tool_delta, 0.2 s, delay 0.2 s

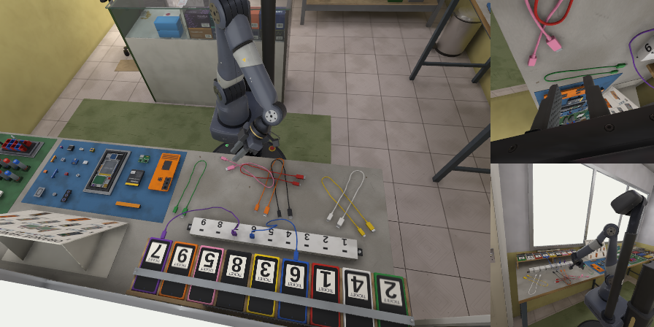R -103 806 557, -66 72 -21, 20 -9 -98, 31. Base. Camera 908, -7 84 54, 100 8 0

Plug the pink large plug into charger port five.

R528486530503497488500 B500500500
